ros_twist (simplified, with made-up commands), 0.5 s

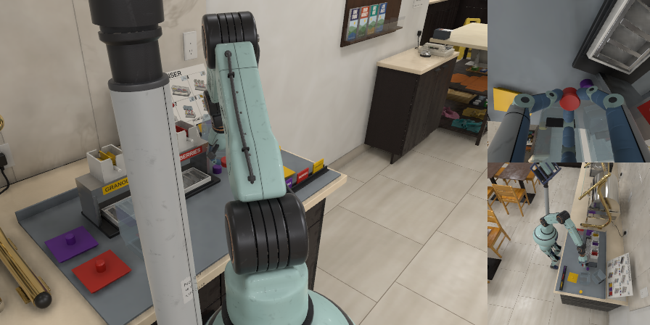R 486 -385 81, 19 -28 -94, 97 -9 22, 24, tips 0 -18 146, 19 11 146, -18 10 145. Base. Camera -334 389 698, 60 -63 -49, -72 -70 1

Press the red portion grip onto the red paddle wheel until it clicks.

twist: {linear: {x: -0.003, y: 0.091, z: 0.090}, angular: {x: -0.02, y: -1.38, z: -0.27}}
gripper: {position: 0.010}
thumb: {thumb_x: 0.000, thumb_y: 0.000, thumb_z: 0.000}
index: {index_x: 0.000, index_y: 0.000, index_z: 0.000}
middle: {middle_x: 0.000, middle_y: 0.000, middle_z: 0.000}
cmd_vel: {linear: {x: 0.000, y: 0.000}, angular: {z: 0.000}}
